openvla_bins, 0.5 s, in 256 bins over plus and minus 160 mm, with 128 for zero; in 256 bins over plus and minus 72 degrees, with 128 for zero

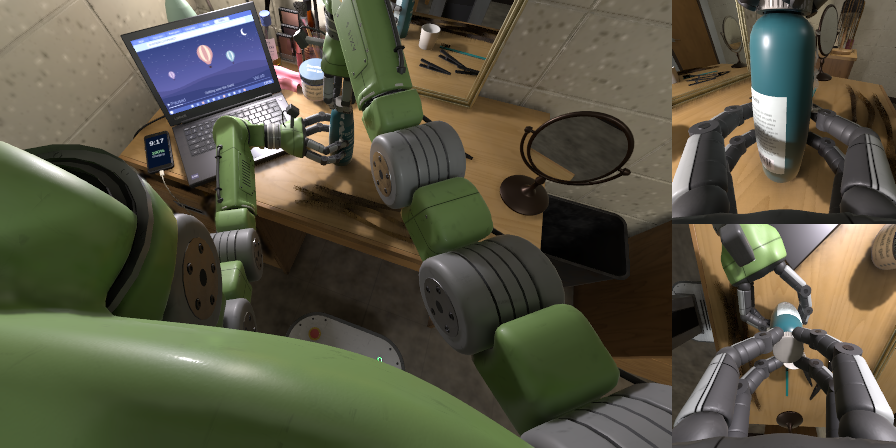R 13 -261 618, 0 43 90, 26 -87 42, 8, tips 19 -7 145, 18 17 146, -18 18 145, -18 -8 146. L 11 -213 718, 98 -3 22, 13 89 -44, 50, tips 19 31 145, 18 -35 147, -18 -37 147, -18 32 145. Camera 642, 0 -43 -91

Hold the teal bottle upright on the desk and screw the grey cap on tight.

128 128 128 128 128 128 0 128 128 128 128 128 128 128 127 127 128 128 128 128 128 128 128 128 128 71 128 128 128 128 128 128 128 128 128 128 128 128
